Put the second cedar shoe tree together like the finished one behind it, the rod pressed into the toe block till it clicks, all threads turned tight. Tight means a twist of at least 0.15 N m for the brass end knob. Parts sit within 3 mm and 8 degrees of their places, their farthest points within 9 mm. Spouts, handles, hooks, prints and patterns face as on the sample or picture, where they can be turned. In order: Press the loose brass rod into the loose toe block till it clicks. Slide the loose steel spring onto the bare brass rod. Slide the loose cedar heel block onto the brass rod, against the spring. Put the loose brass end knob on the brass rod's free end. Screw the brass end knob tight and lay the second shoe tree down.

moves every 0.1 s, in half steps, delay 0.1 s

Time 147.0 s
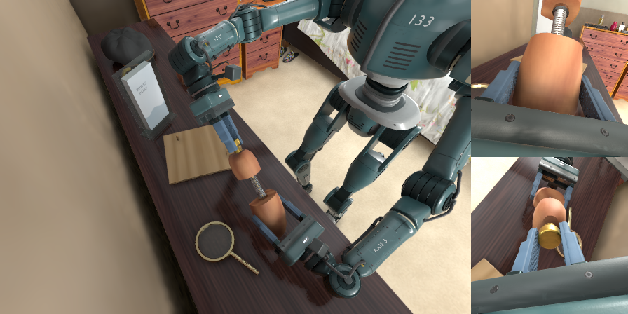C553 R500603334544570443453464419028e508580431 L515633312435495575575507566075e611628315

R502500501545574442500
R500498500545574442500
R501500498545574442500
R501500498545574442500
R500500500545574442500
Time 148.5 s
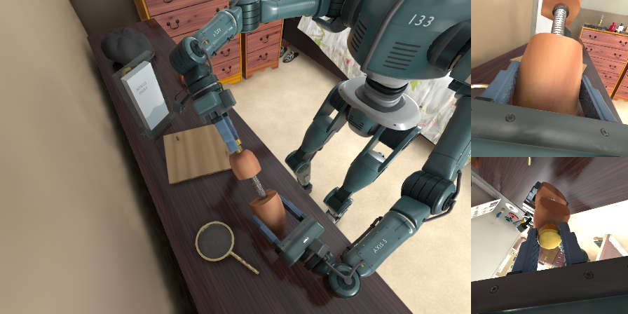C553 R500603334543570443531547582028e507572433 L515633312435494576576506565075e611628315

R501500498547574438500 L498498499499498502500
R500502500547576438500e500480500
R500500500546576440500
R502500501546574440500
R502500501547574438500
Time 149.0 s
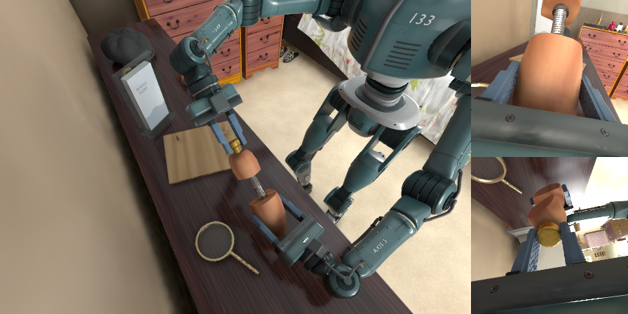C553 R500603333543570443589475537028e508568433 L515633312436495576576507565075e611627315

R501500498546574440500
R500502500540564449500
R502500501532550459500
R502500501517528477500
R503500499
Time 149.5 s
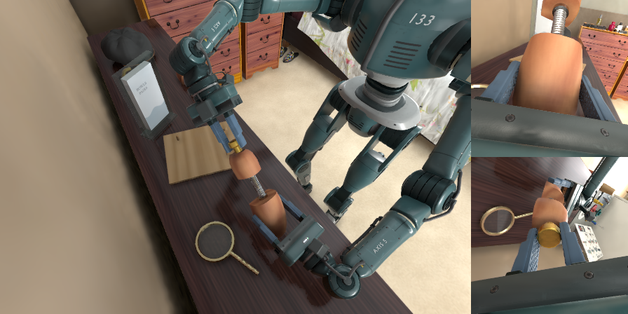C553 R500604333543570443580442488028e508565433 L515633312436495576576507565075e611627315

hold
hold
R502500501495492507513
R502500501487478517500
R500500500472456534500
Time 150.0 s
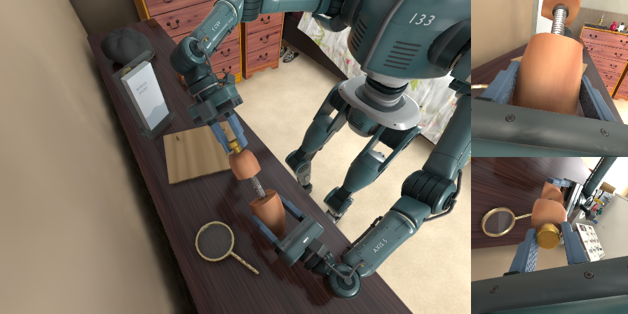C553 R500603333543570444584446497041e508566433 L515633312434495575575507566075e611627315

R500500500460436551500
R499500502455428558500 L502498501
R499500502454426560500
R499500502454426560500
R500500500454426560500
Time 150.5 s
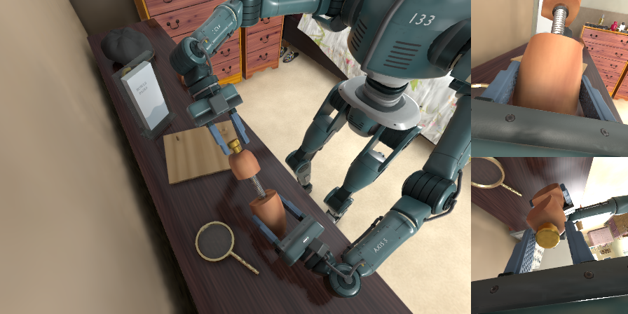C553 R500603334543570443571513570041e508570433 L515633312434495575575507566075e611628315

R500500500454426560500
R500500500454426560500
R499500502454426560500
R501500503454426560500
R502498501454424560500
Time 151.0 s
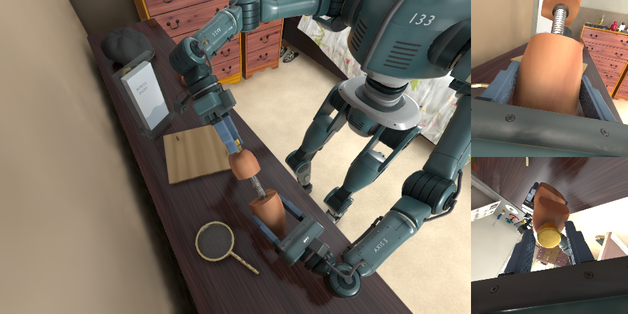C553 R500603334543570444491566575041e507574433 L515633312434495575575507566075e611628315

R500500500454426560500
R500502500454426560500
R499500502455428558479
R502498501468448541500
R502500501480470525500
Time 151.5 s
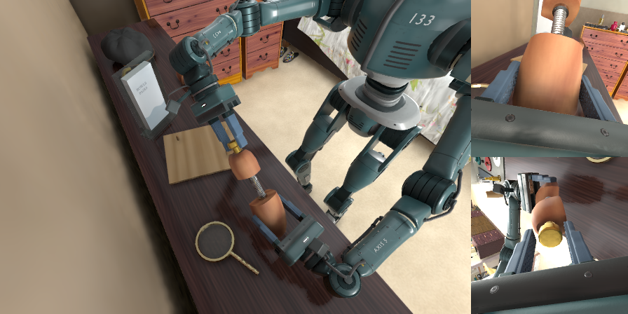C553 R500604334543570444429565527030e508576432 L515633312435495575575507566075e611627315

R500500500491486512500
hold
hold
hold
R502498501500500500490
hold
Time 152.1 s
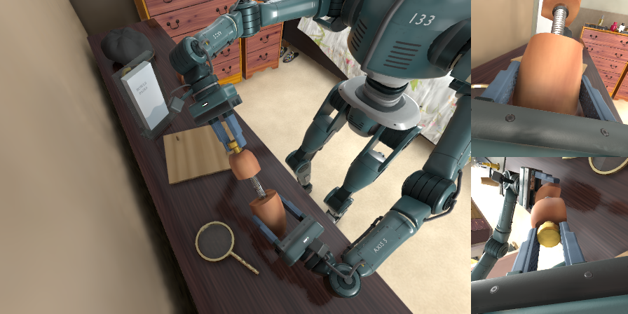C553 R500604334543571444424562520028e508577432 L515633312435494575575507566075e611628315

hold
R500500500
hold
R500500500509514488500
R500500500523538468500
R500498500535560451500
R500500500545572442500
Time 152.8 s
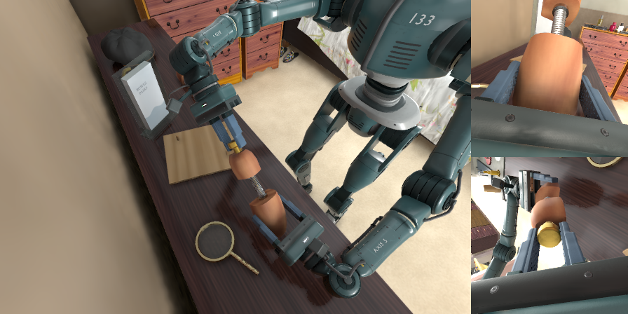C553 R500604334543570443440569540028e507576433 L515633312435495576576506565075e611627315

R502500501549578437500 L498498499499496504500
R503500499549580437500 L498498499499496504500
R501500498549580437500 L498498499
R500500500550580435500
R500500500543572441500
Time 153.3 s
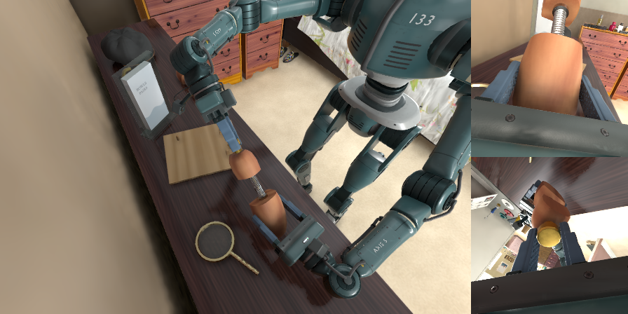C553 R500604334543570444526550582028e507573433 L515633312435495576575507565075e611627315

R500500500535560451500
R500500500525542467500
R500500500514520484500
hold
hold
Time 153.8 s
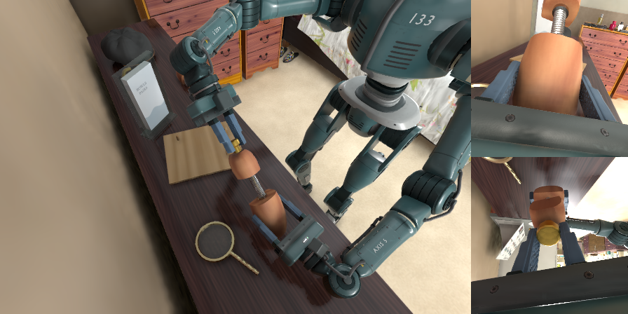C553 R500603334543570443566518573027e507571433 L515633312435495576575507565075e611627315

R501502503501502498500
hold
hold
R500500500513520481500e503486499
R500500500529544464500
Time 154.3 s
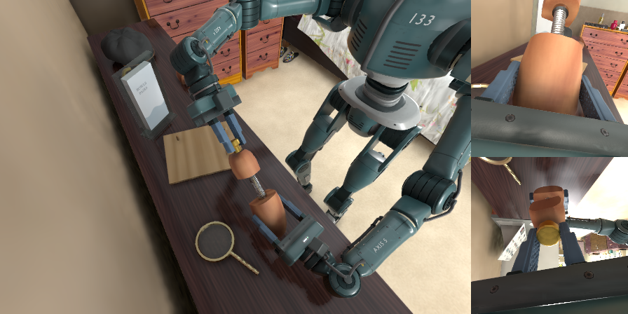C553 R500604334543570443569516571028e507570433 L515633312435495576575508565075e611628315

R501498498536558454500
R502498501540564449500
R502500501542566445500
R502500501539564448500
R503500499534556455500
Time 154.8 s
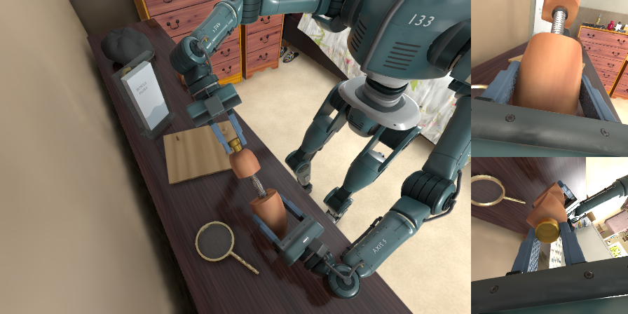C553 R500604334543570443590462521028e508566433 L515633312436495577576508564075e611627315

R504500500527544463500
R504500500517524477500
hold
R506498500501502496500
hold
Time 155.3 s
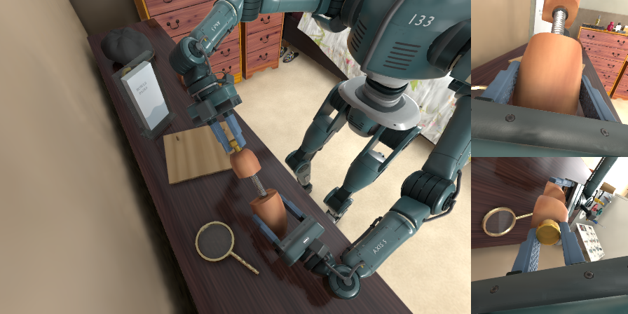C553 R499604334543570443582443491028e508565433 L515633312436494577576508564075e611627315

hold
R504500500501500498519 L496502499
hold
hold
hold
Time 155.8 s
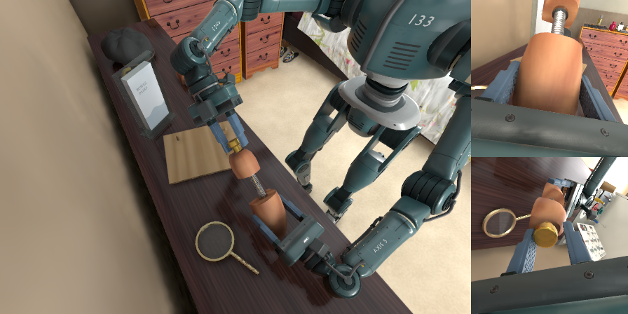C553 R500604334543570443581442490047e508565433 L515633312434495575575508566075e612628315

R499498502 L500498500502500501500
R493490506
R488484515
R482484530
R482490542 L502498501500502500500
